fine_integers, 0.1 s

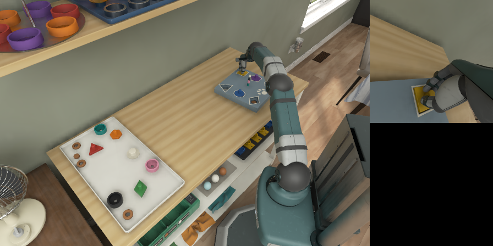R 273 -742 53, 1 -2 -100, 26 -97 2, 10, tips 16 35 124, 24 57 125, 6 62 126. Base. Camera 315 545 898, 17 -67 -72, -97 -22 -2
27346,-74183,5277,30929,4052,50,993,1593,3463,12396,2366,5702,12547,623,6209,12580,0,0,0

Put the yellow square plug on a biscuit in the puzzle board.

28350,-73149,6856,30921,4186,188,2929,1593,2063,12396,2366,7302,12447,623,7409,12480,27,-1,-4
